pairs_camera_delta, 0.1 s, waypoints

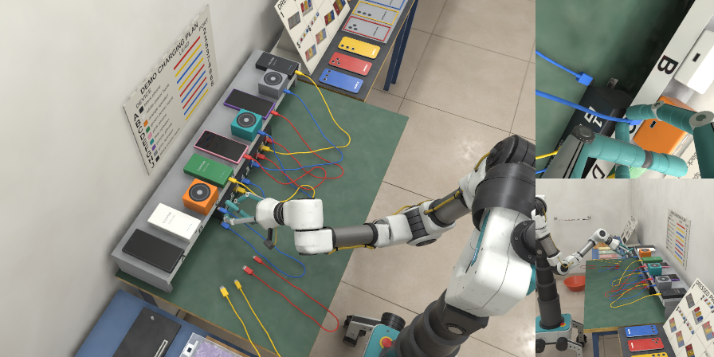R -109 104 1462, -70 6 71, -56 -65 -50, 35, tips 0 53 154, 7 4 198, -10 3 199. Base. Camera 1385, -1 -55 -83

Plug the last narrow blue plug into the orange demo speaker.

position x=+0 y=+1 z=+0 rotation rx=+0.0 ry=-0.1 rz=+0.1 grip=-14 thumb thumb_x=+0 thumb_y=+0 thumb_z=+0 index index_x=-8 index_y=-2 index_z=-3 middle middle_x=+7 middle_y=-1 middle_z=-2 | base forward=+0 left=+0 turn_left=+0.0
